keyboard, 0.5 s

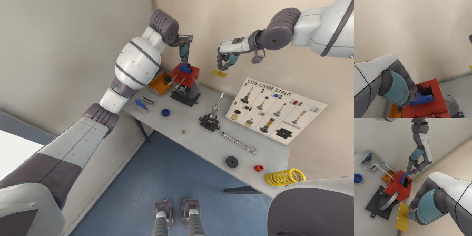R 231 367 547, 4 96 27, -78 -14 61, 0, tips 22 48 153, 25 66 156, 9 55 83. L 45 389 636, 15 99 7, -33 12 -94, 0, tips 21 -51 152, 26 -65 154, 9 -54 90. Base. Camera 717, 0 84 54, 100 0 0

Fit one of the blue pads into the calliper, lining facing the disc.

L> f18 thumb -2 19 10 index -4 -18 10 middle 0 0 -4
